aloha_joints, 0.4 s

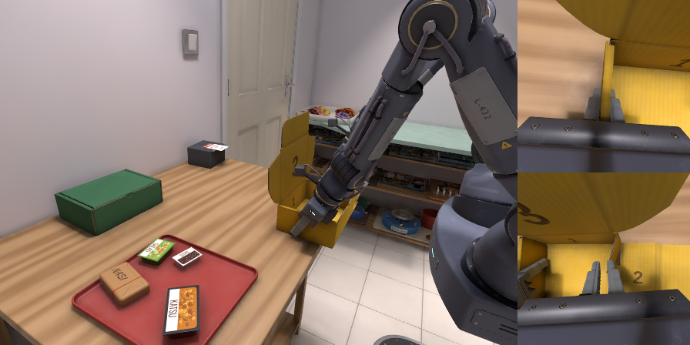R joints -26 31 -13 119 -46 7 53, 482 -74 877, 46 23 -86, 11 -97 -21, 10. L joints -19 43 -9 119 68 -19 -63, 487 120 801, 48 -1 -88, -1 -100 0, 9. Torso joints 468. Base. Camera 282 750 1226, 42 -82 -38, -88 -48 4
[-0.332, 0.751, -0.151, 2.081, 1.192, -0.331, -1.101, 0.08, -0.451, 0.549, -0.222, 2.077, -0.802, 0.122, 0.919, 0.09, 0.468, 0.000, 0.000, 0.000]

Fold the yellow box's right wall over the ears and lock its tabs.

[-0.291, 0.769, -0.106, 2.089, 1.081, -0.384, -1.006, 0.00, -0.396, 0.429, -0.521, 2.376, -0.863, -0.362, 0.768, 0.49, 0.467, 0.000, 0.000, 0.000]
